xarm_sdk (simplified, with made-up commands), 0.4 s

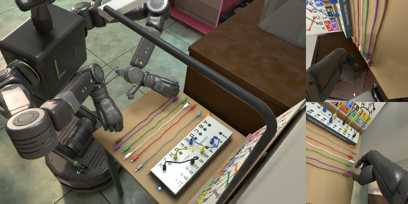R 388 -133 110, 1 0 -100, 84 -54 1, 8, tips 15 31 124, 15 64 125, 7 43 74, -10 40 66, -22 39 59. L 511 179 55, 30 79 -54, -91 40 8, 8, tips 15 -30 124, 15 -64 125, 7 -43 74, -10 -40 66, -21 -39 60. Base. Camera 714 -543 900, -24 57 -79, 92 39 0
right.set_servo_cartesian([388.3, -132.6, 109.7, 179.6, -0.2, 57.6])
right.set_gripper_position(71)
right.move_thumb(15.1, 30.6, 123.9)
right.move_index(15.4, 63.7, 125.5)
right.move_middle(6.7, 43.4, 73.8)
right.move_ring(-9.8, 40.1, 66.2)
right.move_little(-21.7, 39.1, 59.4)
left.set_servo_cartesian([511.4, 179.0, 54.7, 172.1, 57.0, -120.2])
left.set_gripper_position(75)
left.move_thumb(14.8, -29.9, 124.1)
left.move_index(15.4, -63.7, 125.1)
left.move_middle(6.5, -43.2, 74.1)
left.move_ring(-10.0, -40.1, 66.1)
left.move_little(-21.5, -39.1, 59.7)
base.move(0.0, 0.0, 0.0)

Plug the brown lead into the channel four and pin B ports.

right.set_servo_cartesian([386.9, -131.5, 108.5, 179.8, -0.1, 57.6])
right.set_gripper_position(74)
right.move_thumb(15.4, 31.0, 123.5)
right.move_index(15.2, 63.8, 125.5)
right.move_middle(6.6, 43.5, 73.9)
right.move_ring(-9.9, 40.4, 65.7)
right.move_little(-21.5, 39.1, 59.5)
left.set_servo_cartesian([511.2, 180.7, 53.5, 172.0, 57.0, -120.2])
left.move_thumb(14.7, -30.0, 124.2)
left.move_index(14.8, -63.9, 125.2)
left.move_middle(5.7, -43.2, 74.4)
left.move_ring(-10.1, -40.0, 66.0)
left.move_little(-20.7, -39.2, 59.1)
